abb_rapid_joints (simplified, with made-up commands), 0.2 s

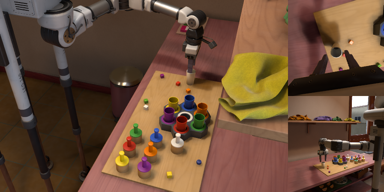R joints -76 94 93 94 87 87 161, 716 259 103, 0 0 -100, 0 -100 0, 54. Torso joints 663. Base. Camera 895 -938 888, -25 74 -62, 95 32 0
MoveAbsJ [-75.6,93.6,92.8,94.4,86.8,86.7,161.4], v10, fine, tool0;
g_MoveTo 53.6;
Set_torso [662.7];
Set_base [0.0,0.0,0.0];

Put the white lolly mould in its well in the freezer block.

MoveAbsJ [-75.4,92.4,94.1,94.2,88.0,85.6,161.4], v80, fine, tool0;
g_MoveTo 50.6;
Set_base [-0.1,0.0,0.0];
